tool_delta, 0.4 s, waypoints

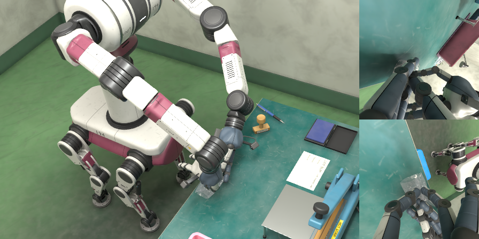R -64 1228 983, -13 94 31, -61 -33 72, 0, tips 0 -6 146, 23 95 135, 0 10 150, -23 95 135. L -14 1220 1013, -34 53 -77, 23 -75 -62, 0, tips 0 -21 143, 23 -9 155, 0 -33 158, -23 -9 156. Camera 1268, -8 69 72, 99 12 0

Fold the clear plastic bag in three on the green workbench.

R500500500t500504499i500499500m500487495r500500500 L506500494t500487491i500500500m500515499r500500500
